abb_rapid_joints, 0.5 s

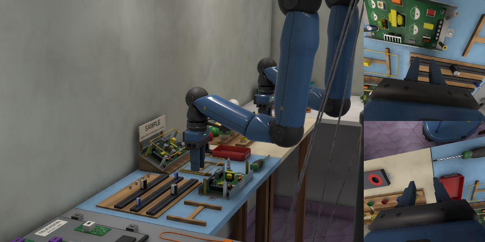R joints 17 -6 120 0 -114 -23, 370 -305 119, 0 0 -100, -9 100 0, 45. L joints -9 -2 108 0 -106 13, 415 164 79, 0 0 -100, -8 100 0, 27. Torso joints 750. Base. Camera -392 1637 650, 49 -84 -24, -86 -50 -1
T_ROB_R: MoveAbsJ [17.3,-6.2,119.8,0.2,-113.7,-22.5], vmax, fine, tool0;
T_ROB_R: g_MoveTo 45.3;
T_ROB_L: MoveAbsJ [-8.6,-2.1,108.2,0.2,-106.3,13.4], vmax, fine, tool0;
T_ROB_L: g_MoveTo 27.5;
Set_torso [749.7];
Set_base [0.0,0.0,0.0];

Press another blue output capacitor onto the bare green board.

T_ROB_L: MoveAbsJ [10.0,3.3,102.3,-0.2,-105.7,-5.4], vmax, fine, tool0;
Set_base [0.0,0.1,0.0];
